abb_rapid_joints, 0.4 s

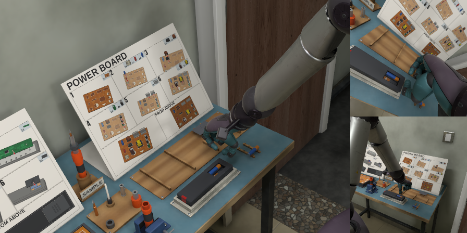R joints -21 28 -2 117 -26 -2 24, 509 174 71, 1 -3 -100, 93 37 0, 7, tips 17 31 106, 18 63 108, 7 43 74, -10 40 66, -21 39 59. Torso joints 663. Camera -313 596 903, 75 -28 -60, -41 -91 -9
MoveAbsJ [-20.8,28.5,-1.7,116.5,-26.4,-2.2,23.9], vmax, fine, tool0;
g_MoveTo 6.9;
Set_thumb [17.5,31.1,106.3];
Set_index [17.8,62.5,107.8];
Set_middle [6.7,43.4,73.6];
Set_ring [-9.9,39.9,66.0];
Set_little [-21.2,39.2,59.3];
Set_torso [663.1];

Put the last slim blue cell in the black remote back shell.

MoveAbsJ [19.2,33.3,39.6,114.2,-38.5,6.2,6.5], vmax, fine, tool0;
g_MoveTo 7.4;
Set_thumb [17.1,30.8,106.4];
Set_index [17.1,62.8,107.7];
Set_middle [6.7,43.5,73.3];
Set_ring [-9.9,39.8,65.9];
Set_little [-20.9,39.1,59.3];
